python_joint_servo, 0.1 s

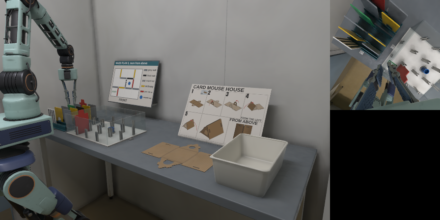R joints -36 10 -9 124 2 47 -25, 357 176 183, 0 0 -100, 78 -62 0, 19. Torso joints 354. Base. Camera -366 -1081 427, 77 60 -23, 61 -79 -2
arm.servo_j([-0.636, 0.167, -0.155, 2.161, 0.034, 0.815, -0.440])
arm.gripper.move(0.019)
torso.move(0.354)
base.move(0.000, 0.000, 0.000)

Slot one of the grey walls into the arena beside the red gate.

arm.servo_j([-0.636, 0.191, -0.117, 2.128, 0.037, 0.821, -0.572])
